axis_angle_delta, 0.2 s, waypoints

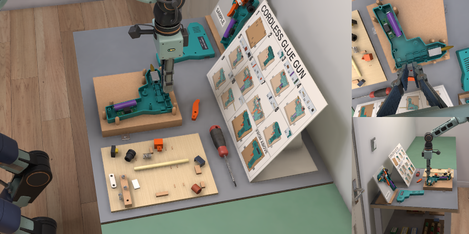R 571 -40 919, 1 0 -100, 1 100 0, 14. Base. Camera 338 -1027 1880, 17 66 -73, 97 -23 3

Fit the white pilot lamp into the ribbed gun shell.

position: 0.0 -0.1 0.0; rotation: 0.62 0.11 -0.78 0.3; gripper: 0.9
base: 0.0 0.0 0.0
